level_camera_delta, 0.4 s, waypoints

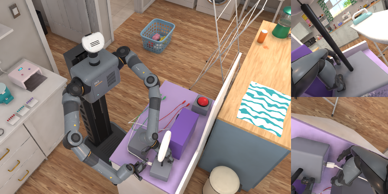R 4 1520 675, 66 24 71, -25 96 -8, 35, tips 17 9 124, 26 77 125, 6 44 75, -13 40 67. L 139 1492 679, 18 97 -17, -94 22 27, 18, tips 17 -22 106, 26 -68 109, 6 -44 75, -13 -40 67. Base. Camera 2421, 0 78 63, 100 -1 0

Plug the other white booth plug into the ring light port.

R501502497500501500499t501500500i500500500m500500500r500500500 L498514501500501497503t499506500i500499499m500500500r500500501 B500500500
